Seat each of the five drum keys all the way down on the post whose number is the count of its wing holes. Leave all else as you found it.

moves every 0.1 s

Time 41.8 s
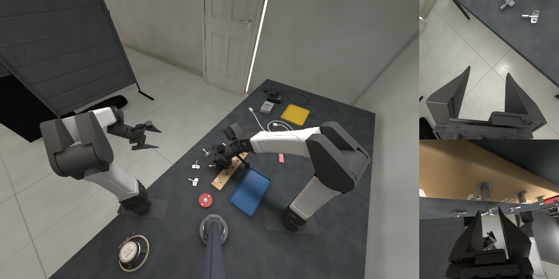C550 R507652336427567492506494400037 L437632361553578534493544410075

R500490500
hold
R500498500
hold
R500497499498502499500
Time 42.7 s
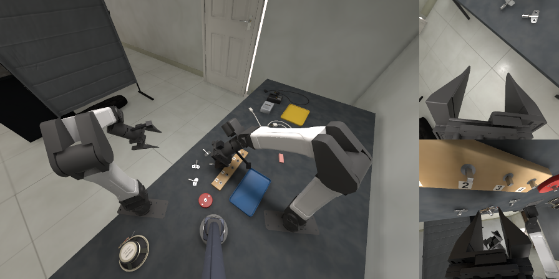C550 R508648335430571491495482402037 L437632361553578534493544410075

R502494494485513492500
R502495494484513492500
R503495495485513492500
R502495495485513492500
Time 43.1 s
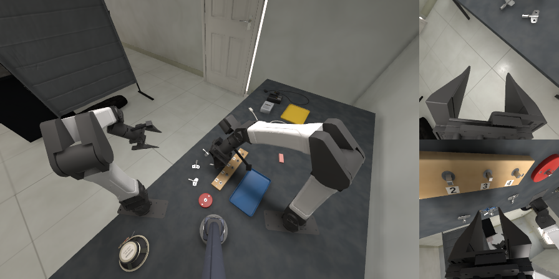C550 R509646333436576487476465409037 L437632361553578534493544410075

R502495495485513492500
R502495495484513492500
R502495494484513492500
R502495494485514492500
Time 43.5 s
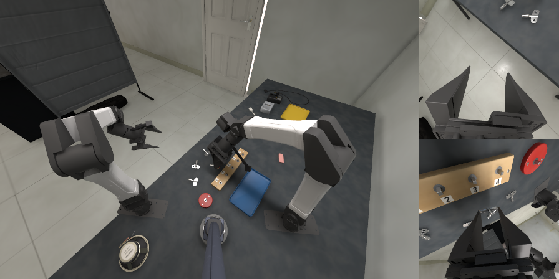C550 R509644331440578483461453421037 L437632361553578534493544410075

R502495495485514492500
R502495495485513492500
R502496495485513492500
R502496494484513492500
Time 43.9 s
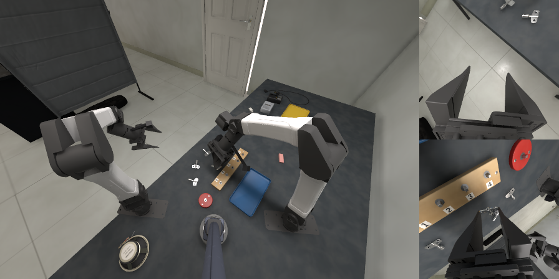C550 R510642329446581477441444442037 L437632361553578534493544410075

R501496494484513492500
R501495494484513493500
R501495494484514493500
R501495495484514493500
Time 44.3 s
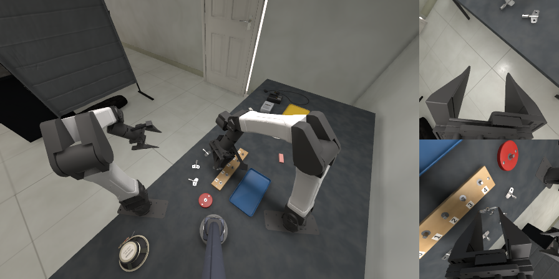C550 R511641327449581470427441465037 L437632361553578534493544410075

R500495494484513493500
R500495494485513493500
R500495494485513492500
R501495495484513492500
